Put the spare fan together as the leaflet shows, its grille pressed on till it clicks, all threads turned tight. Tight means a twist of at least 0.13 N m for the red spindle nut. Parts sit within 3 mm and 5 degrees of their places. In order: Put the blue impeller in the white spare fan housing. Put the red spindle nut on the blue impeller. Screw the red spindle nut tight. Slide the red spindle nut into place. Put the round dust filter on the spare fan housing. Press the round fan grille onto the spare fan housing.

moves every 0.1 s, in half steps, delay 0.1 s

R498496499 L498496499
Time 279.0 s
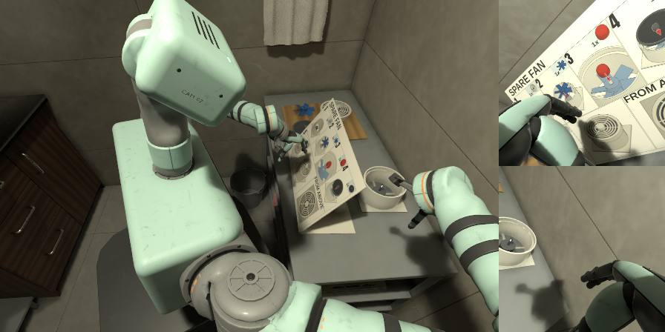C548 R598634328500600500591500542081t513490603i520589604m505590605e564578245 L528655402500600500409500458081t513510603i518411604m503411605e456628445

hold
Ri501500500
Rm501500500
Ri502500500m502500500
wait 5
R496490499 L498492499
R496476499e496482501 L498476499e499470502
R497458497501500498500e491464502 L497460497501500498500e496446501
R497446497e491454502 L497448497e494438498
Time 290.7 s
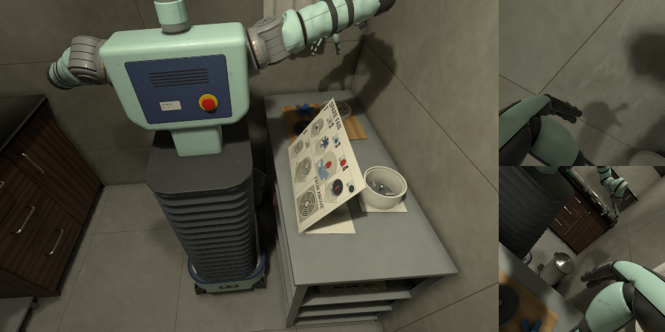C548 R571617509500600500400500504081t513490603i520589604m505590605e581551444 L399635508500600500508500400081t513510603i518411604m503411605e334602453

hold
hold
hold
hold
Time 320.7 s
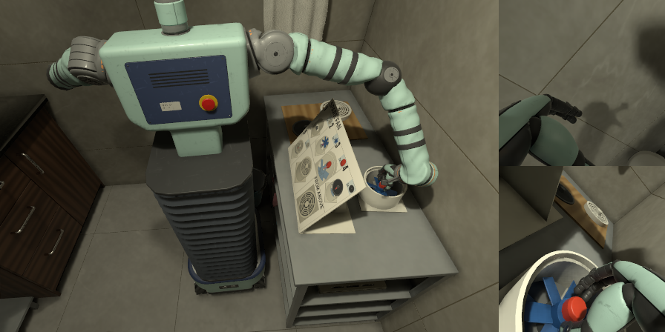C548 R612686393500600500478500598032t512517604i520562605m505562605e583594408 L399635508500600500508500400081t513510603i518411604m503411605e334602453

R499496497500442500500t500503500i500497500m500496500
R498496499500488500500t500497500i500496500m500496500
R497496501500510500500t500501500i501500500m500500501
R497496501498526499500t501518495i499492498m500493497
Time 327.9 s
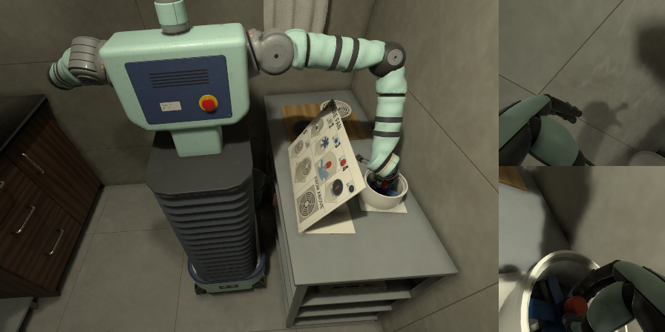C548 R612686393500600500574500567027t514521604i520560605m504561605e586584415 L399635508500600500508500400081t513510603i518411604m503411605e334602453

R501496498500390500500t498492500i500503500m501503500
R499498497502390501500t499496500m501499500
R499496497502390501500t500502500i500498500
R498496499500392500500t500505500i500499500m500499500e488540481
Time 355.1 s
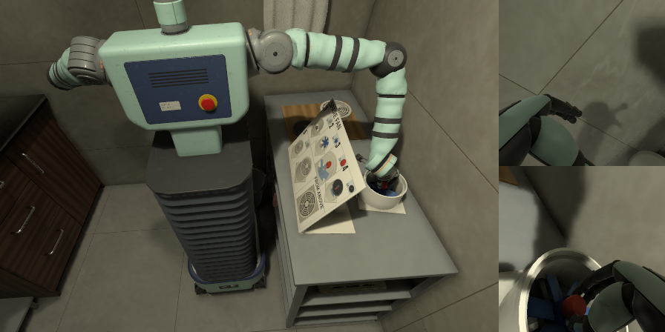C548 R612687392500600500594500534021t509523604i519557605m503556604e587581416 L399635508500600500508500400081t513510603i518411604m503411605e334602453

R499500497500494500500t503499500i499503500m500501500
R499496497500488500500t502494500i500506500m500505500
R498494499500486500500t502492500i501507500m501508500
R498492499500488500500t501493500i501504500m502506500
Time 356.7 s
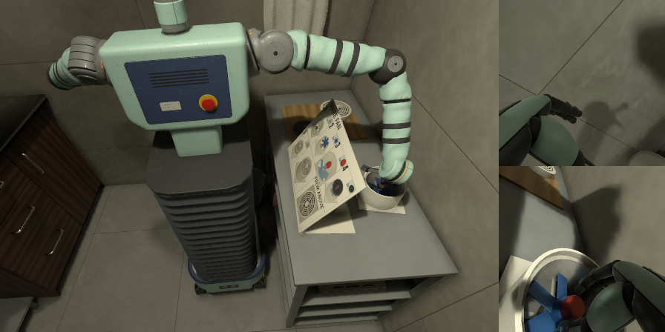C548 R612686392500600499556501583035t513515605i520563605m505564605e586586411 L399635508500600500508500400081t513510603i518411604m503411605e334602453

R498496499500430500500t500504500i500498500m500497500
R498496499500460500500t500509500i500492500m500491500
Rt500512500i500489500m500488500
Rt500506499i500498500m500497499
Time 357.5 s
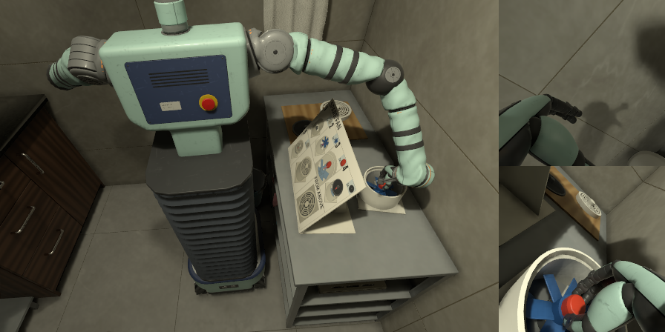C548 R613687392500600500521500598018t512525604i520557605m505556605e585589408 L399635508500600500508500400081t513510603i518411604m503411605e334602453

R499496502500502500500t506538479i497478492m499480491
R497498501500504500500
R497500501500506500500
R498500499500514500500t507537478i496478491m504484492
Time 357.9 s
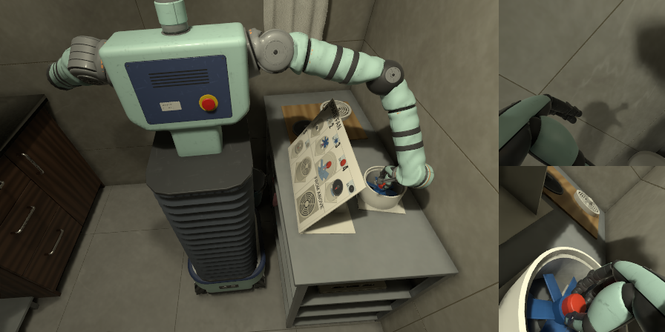C548 R612687392500600500524500597014t512527604i521557605m500550603e585589408 L399635508500600500508500400081t513510603i518411604m503411605e334602453

R498500499498528499500t506536480m505488494
R497500501498546499500t506534481m505489494
R497500501499562502500e505486524
R497500501499568502500t506535480i500473489m500487494
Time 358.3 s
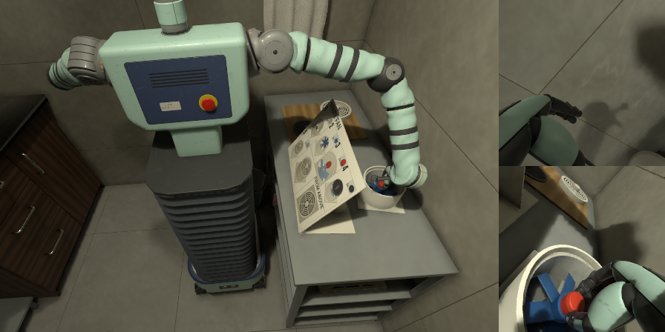C548 R613687392500600500548500588011t513530603i516558605m505548602e585587411 L399635508500600500508500400081t513510603i518411604m503411605e334602453

R497498501500568500500t505531483i501472489m500495499
R496498500500568500500t506529484m500501503
R496496500498564499500t503517489i500488495m500496498
R497496498498550499500t501507496i500494498m500501500
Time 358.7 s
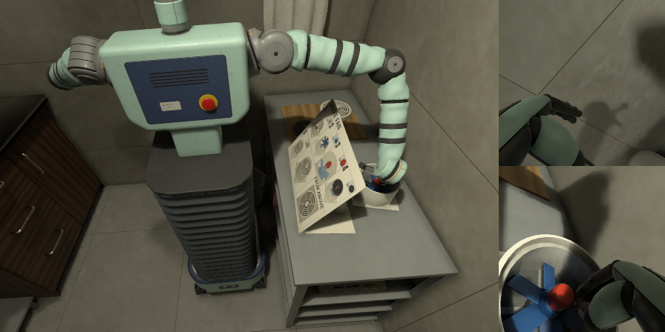C548 R613688392500600500588500547000t514544598i517548603m505542601e586582415 L399635508500600500508500400081t513510603i518411604m503411605e334602453

R497498498499532502500t499487504i501506501m500512503
R498498499499516502500t499473507i502514502m501519505
R500496500500504500500t498472507i502514502m501519505
R498494499500494500500t499478504
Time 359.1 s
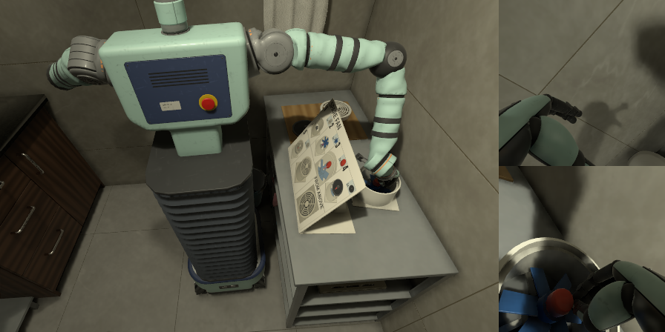C548 R612688392499600500594501533013t513530602i519556605m505555604e587581416 L399635508500600500508500400081t513510603i518411604m503411605e334602453

R498494499500488500500
R498494499500486500500t500496500m500502500
R498492499500486500500t500499500
R498492499501490498500t500501500
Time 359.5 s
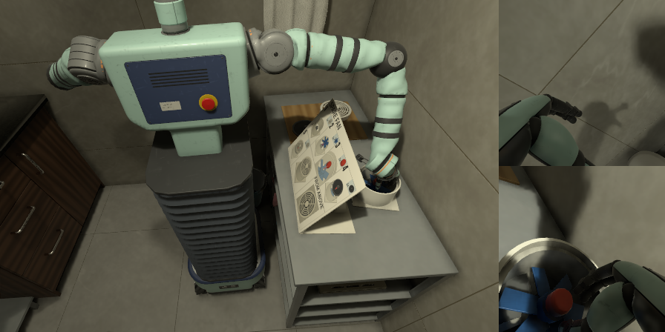C548 R612687392499600500591501542036t512515605i520563606m506563605e587581416 L399635508500600500508500400081t513510603i518411604m503411605e334602453

R498494499
hold
hold
R498478499500496500500t500496500i500504500m500504500
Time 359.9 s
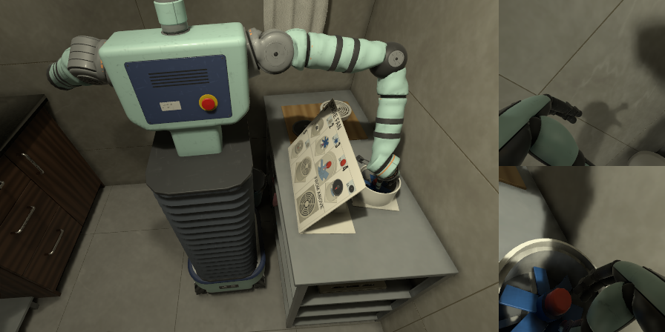C548 R612687392500600500590500544035t513516605i520563606m506563605e587581416 L399635508500600500508500400081t513510603i518411604m503411605e334602453

R498462499500492500500
R497470501500482500500m500503500
R495484501500470500500
R496490502500464500500
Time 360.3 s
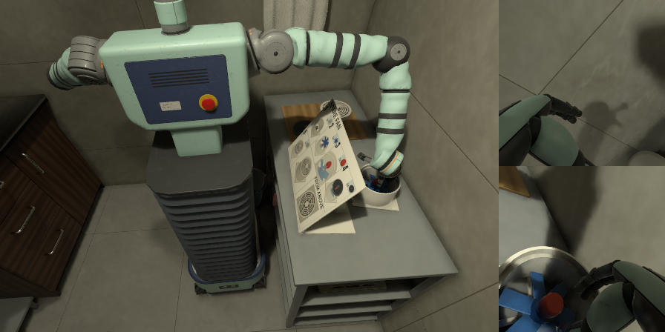C548 R612682392500600500585500553042t512512605i520567606m506567605e587577416 L399635508500600500508500400081t513510603i518411604m503411605e334602453

R496494502500464500500
R495496501500466500500
R494498503502466501500
R494498503502464501500
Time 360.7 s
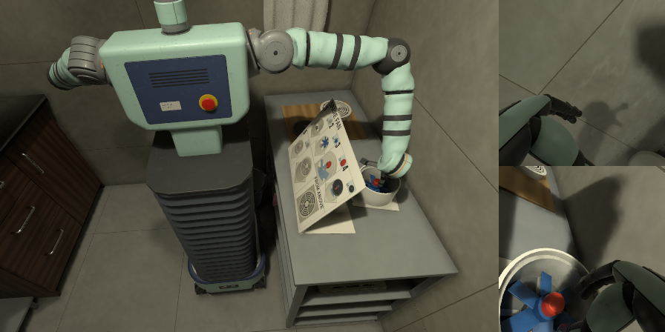C548 R611681393500600500567500574042t512512605i520567606m506567605e587579414 L399635508500600500508500400081t513510603i518411604m503411605e334602453

R494496503500464500500
R493496505500466500500
R490498506500466500500t500504500i500497500m500497500
R489504507500470500500t501507499m500497499
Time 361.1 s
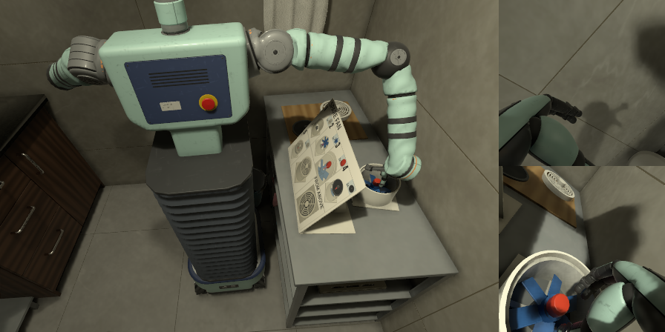C548 R610681394500600500545500589042t512512605i520567606m506567605e586580412 L399635508500600500508500400081t513510603i518411604m503411605e334602453

R491512508500476500500t501519497i499491499m500492498
R494520506t500504500i500498500m500498500
R495524501500496500500t500497501m500500501
R498514499t500491501
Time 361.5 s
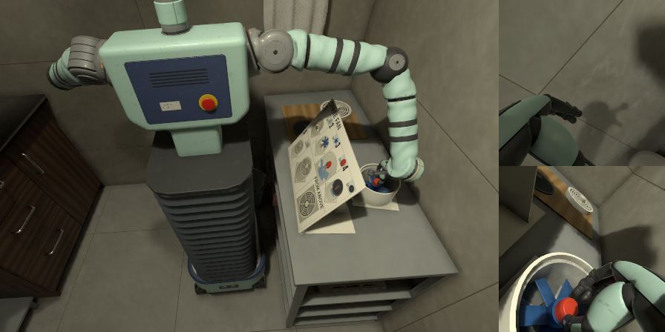C548 R608686396500600500531500595028t513521604i520562605m506562605e586584411 L399635508500600500508500400081t513510603i518411604m503411605e334602453

R498502499t500493500
Rt500497500
Rt500499500
hold
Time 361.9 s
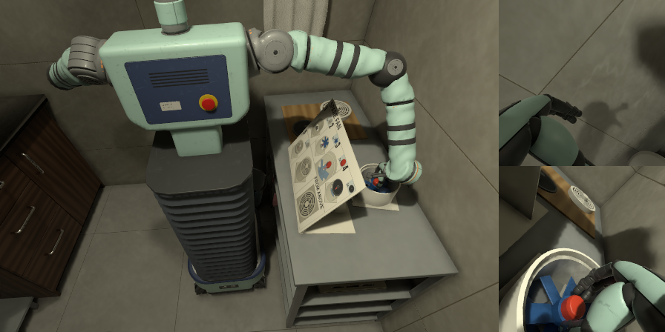C548 R608687396500600500531500595035t513515604i520563606m506563605e586585411 L399635508500600500508500400081t513510603i518411604m503411605e334602453

R498496499500496500500
R500496500500484500500
R500496500500450500500e498518496
R500496500500418500500
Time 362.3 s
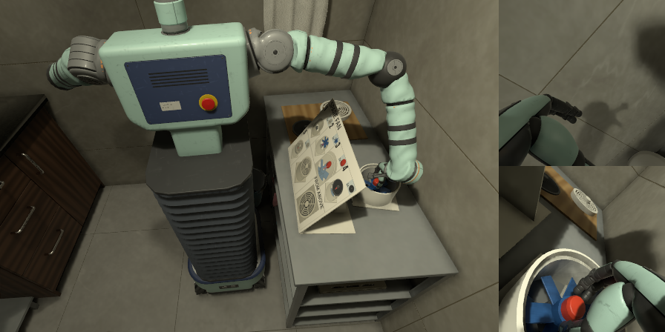C548 R609686396500600500513500599035t513515604i520563606m506563605e585586411 L399635508500600500508500400081t513510603i518411604m503411605e334602453

R497498501500406500500
R497498501500412500500t500503500i500497500m500497500
R498496499500446500500t500509500i500491500m500491500
Rt500508500i500493500m500493500
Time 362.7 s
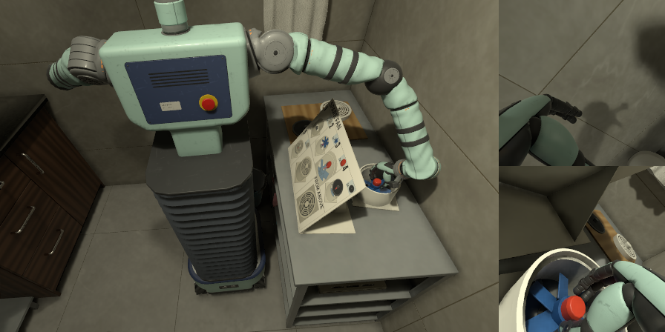C548 R609687396500600500455500589030t513518604i520560606m506560606e584591410 L400635508500600500508500400081t513510603i518411604m503411605e334602453

R497496501500500500500t501512498i499494499m500494498
R497496501500504500500t502524491i498488496m499489495
R498498499500504500500t505537481i497481492m499483491
R498496499500504500500t505538480i498480492m499482491
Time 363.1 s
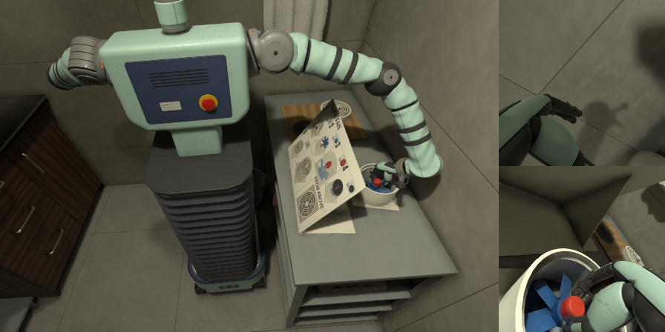C548 R608687396500600500456500590019t512524604i520556605m505555605e584591410 L399635508500600500508500400081t513510603i518411604m503411605e334602453

R498496499t506538480i497478492m499480491
R498498499500504500500
R498500499i497479491
R500502500500504500500t508537479i499478491m501481491
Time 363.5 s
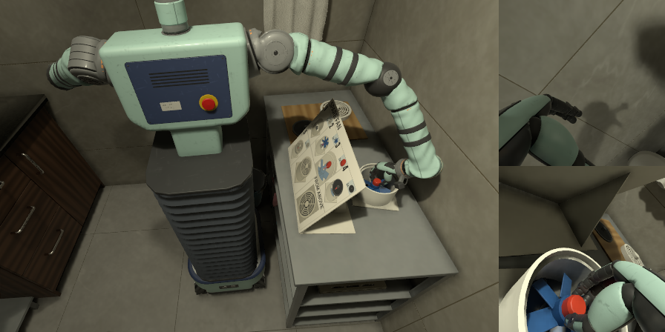C548 R608687396500600500457500590018t510524604i517556605m503554605e584591409 L399635508500600500508500400081t513510603i518411604m503411605e334602453

R500502500500516500500
R498502499500530500500
R500502500500546500500e501490505
R500502500500562500500
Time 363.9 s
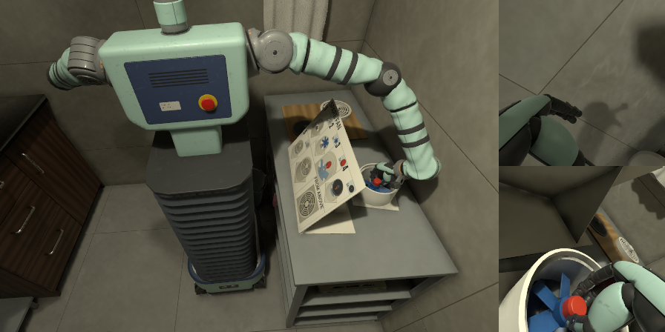C548 R608687396500600500472500596018t509524604i518555605m503554605e585590409 L399635508500600500508500400081t513510603i518411604m503411605e334602453

R501502498498568499500
R501502498498568499500t512538479i499480492
R499502497500570500500
R499502497500568500500t513530488i498487495m501485493e504488514
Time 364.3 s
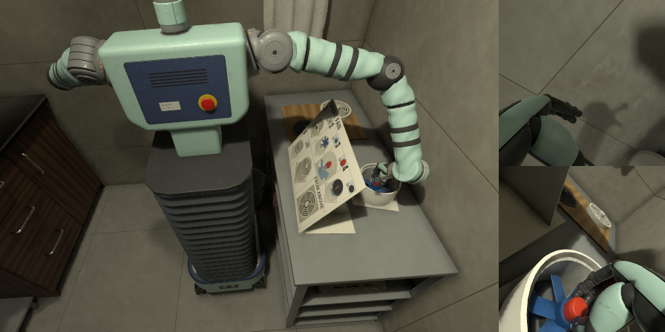C548 R608687396500600500522500598016t503525603i521552604m503555605e586586411 L399635508500600500508500400081t513510603i518411604m503411605e334602453

R498502496500552500500t505510498i496496498m501495498
R497500498500534500500t502497501i496502500m500501500
R498500499499518502500t503496501i497502500m500501500
Rt503496501i499503501m500501500
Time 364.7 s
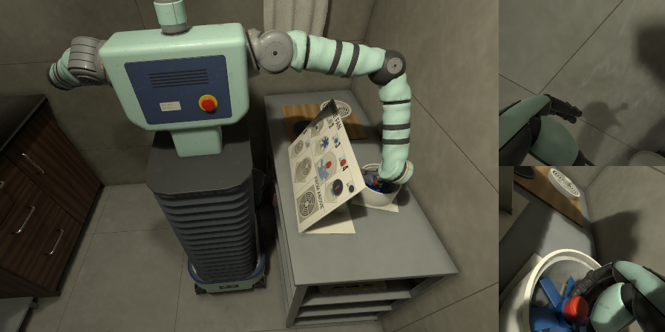C548 R608687396500600500553500585018t501525602i521553604m502557605e586584413 L399635508500600500508500400081t513510603i518411604m503411605e334602453

R501500498498496499500t502497500i499503500m500502500
R499498497498488499500t503493500i499506500m501506500
R499494497500486500500t506492501i499510500m501510501
R498492499500488500500t507494501i499510500m501510500
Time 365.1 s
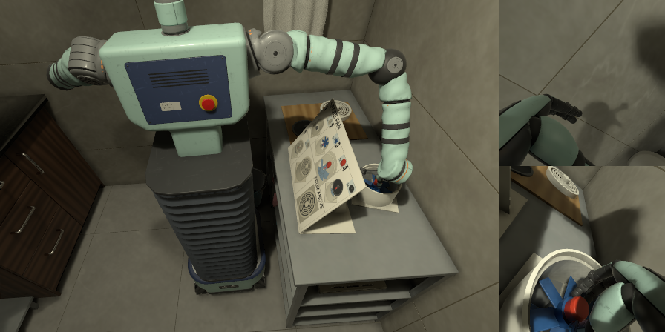C548 R608687396500600500548500588027t504519603i520558605m503560605e586584412 L399635508500600500508500400081t513510603i518411604m503411605e334602453

R498492499500492500500t506497501i500504500m502503500
R498494499500496500500t504500501i501499500m502498500
hold
hold
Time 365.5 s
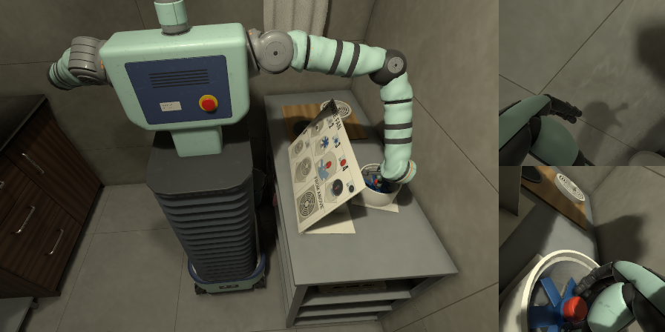C548 R608687396500600500544500590036t512515604i520564605m505564605e586584412 L399635508500600500508500400081t513510603i518411604m503411605e334602453

R500496500t501500500
Rt501500500
hold
R501496498500494500500
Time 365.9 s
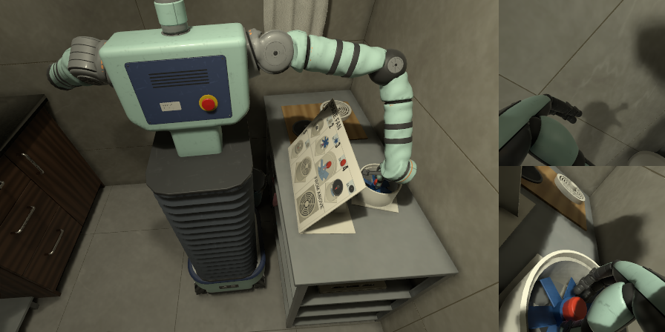C548 R608687396500600500544500590035t512515605i520563605m505563605e586584412 L399635508500600500508500400081t513510603i518411604m503411605e334602453

R504496498500484500500
R504496498500460500500
R501498498500436500500
R500498500500424500500
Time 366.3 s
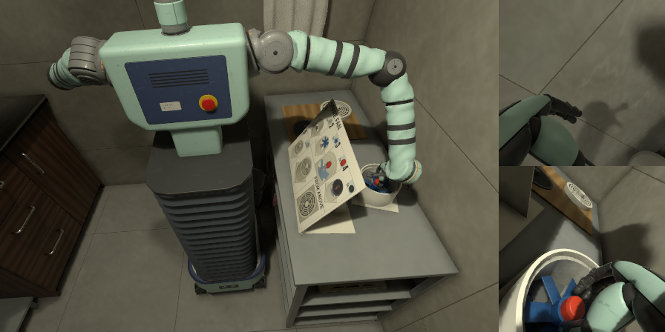C548 R609687396500600500515500599035t513515605i520563605m505563605e585587410 L399635508500600500508500400081t513510603i518411604m503411605e334602453

R498496499500422500500
R498496499500424500500
R497496501500428500500t500503500i500498500m500498500
R498496499500456500500t500508500i500493500m500492500
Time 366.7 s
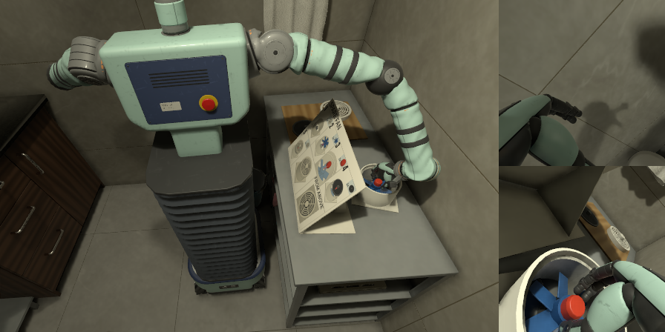C548 R609687396500600500458500591035t513516605i520563605m505563605e584591409 L399635508500600500508500400081t513510603i518411604m503411605e334602453

R498496499t500512500i500489500m500488500
R498496499500502500500t500504500i500496501m500497500
R500496500500504500500t501510497i499497499m500497498e499504506
R498496499500504500500t503525490i498490496m500490495
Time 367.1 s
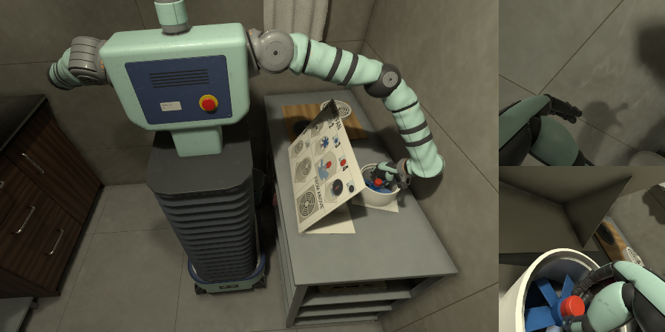C548 R609686396500600500454500589023t513522605i520558606m505557605e584592409 L399635508500600500508500400081t513510603i518411604m503411605e334602453

Rt505537480i497482492m499482491
R498498499500504500500t505537480i497481493
Rt505537479i497479492m499481491
R497498501t505536480
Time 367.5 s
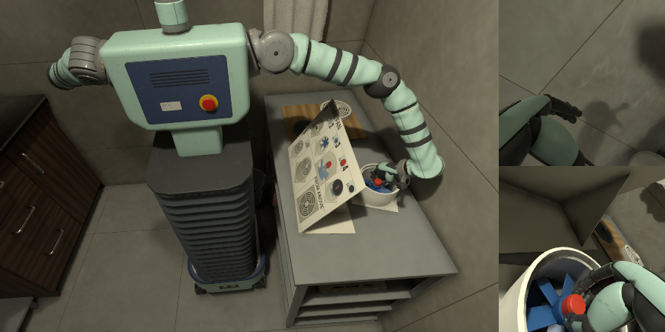C548 R610687395500600500456500590018t513526603i519557605m504555604e584593409 L400635508500600500508500400081t513510603i518411604m503411605e334602453

R497500501498504499500i498478492
R498500499498516499500m502483492
R498500499500528500500
R498500499500540500500
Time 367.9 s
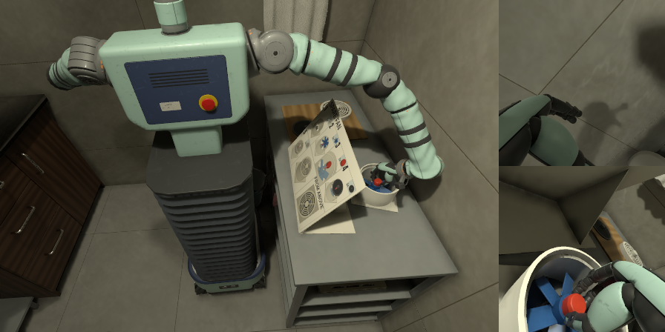C548 R610687396500600500466500594017t512526604i522557605m504554604e584592409 L399635508500600500508500400081t513510603i518411604m503411605e334602453

R498502499498550499500
R498502499498554499500
R498500499500556500500
R499502497500556500500
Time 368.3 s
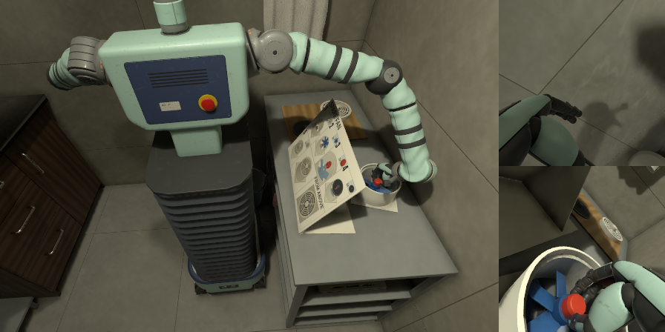C548 R609687396500600500500500600016t506527603i522554604m506555604e585588409 L399635508500600500508500400081t513510603i518411604m503411605e334602453

R501502498498554499500t511528488i496486495m498485494
R501500498497544501500t506509498i498496499m499494498
R499500497499530502500t504499501i500502501m500499500
R499500497498516499500t505498501i501504501m501500500
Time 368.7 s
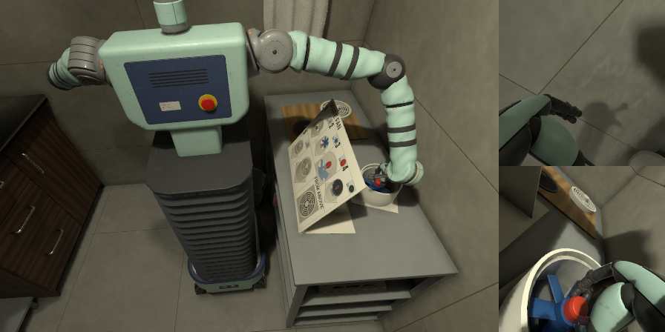C548 R609687396500600500535500594015t500527602i522552604m506557605e586586410 L399635508500600500508500400081t513510603i518411604m503411605e334602453

Rt505498501i501504500m500501500
R498498499500496500500t505498501i500503500m500501500
R496496500500488500500t505493501i500507500m499505500
R496494500500486500500t508490501i499508501m499508500e499502506
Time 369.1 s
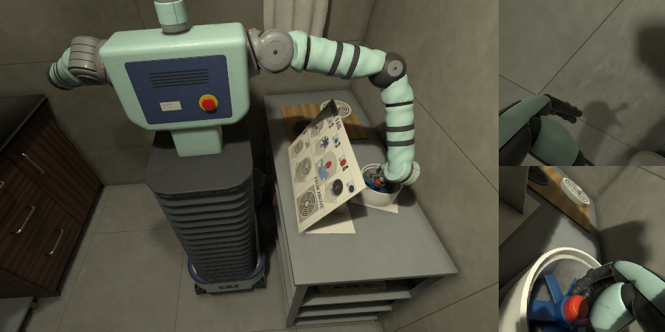C548 R610688395500600500536500593022t503523603i523557605m507559605e586585410 L400635508500600500508500400081t513510603i518411604m503411605e334602453

R498492499500488500500t510490501i498506501
R500492500500492500500t506495500i498502500m499502500
R498492499t502500500m500498500
R498494499
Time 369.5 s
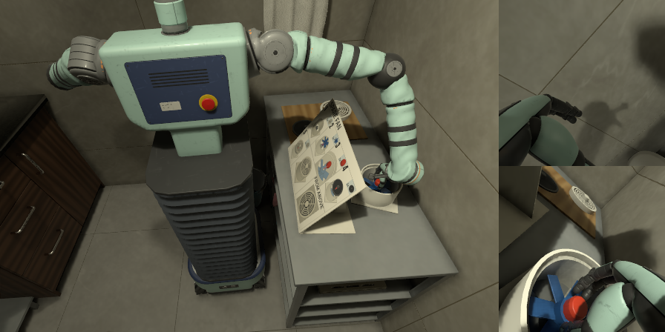C548 R609687395500600500528500596037t513514604i521563605m505565605e586586411 L399635508500600500508500400081t513510603i518411604m503411605e334602453

hold
hold
R499466502
R501436503500498500500t501500500
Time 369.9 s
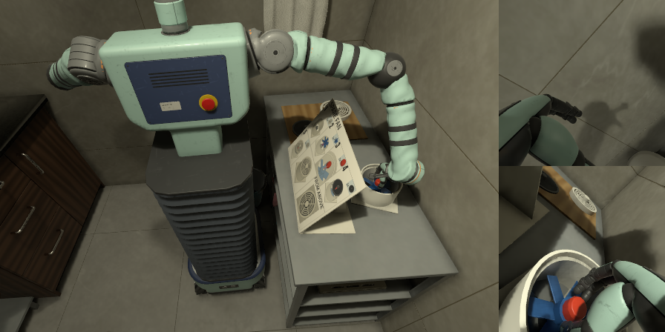C548 R610684396500600500529500596035t512515604i520563605m506563605e586583412 L399635508500600500508500400081t513510603i518411604m503411605e334602453

R505428515500488500500
R514434529500478500500
R518458540500470500500
R517482551501466503500
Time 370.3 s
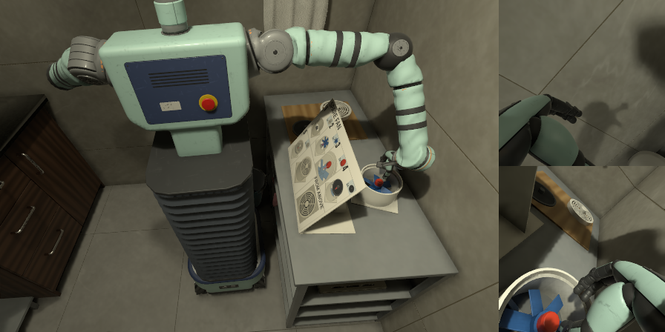C548 R612672400501600499517500598035t513515604i520563605m506563605e587572416 L399635508500600500508500400081t513510603i518411604m503411605e334602453

R507492560501464503500
R497496565500464500500
R487496571501466498500
R480496576500466500500
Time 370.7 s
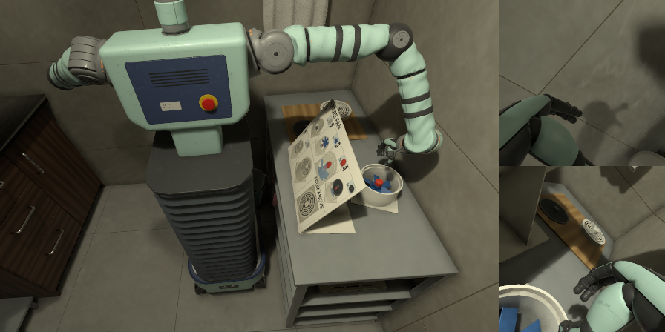C548 R613671416500600500487500599035t513515604i520563605m506563605e587569421 L400635508500600500508500400081t513510603i518411604m503411605e334602453

R478496579500464500500
R475496580502464501500
R472496581502464501500
R469496582500464500500
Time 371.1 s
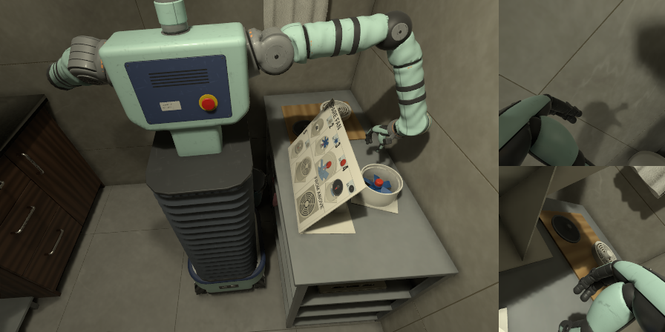C548 R608671432500600500463500593035t513515604i520563605m506563605e586564426 L399635508500600500508500400081t513510603i518411604m503411605e334602453

R467496582499466502500
R467496582499466502500
R466494584502466501500
R464494583502464501500
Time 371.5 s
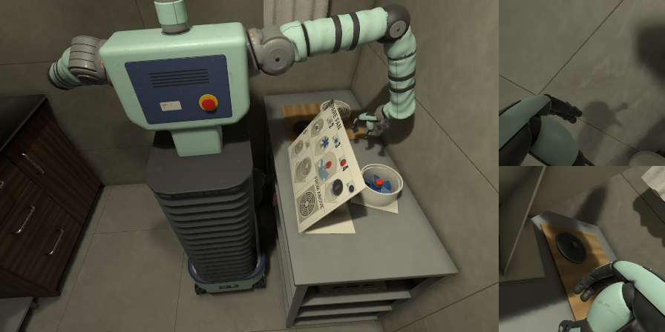C548 R601671453500600500437500578035t513515604i520563605m506563605e586563429 L399635508500600500508500400081t513510603i518411604m503411605e334602453

R463496578500464500500
R459496576500466500500
R456496574500466500500
R454496568500464500500
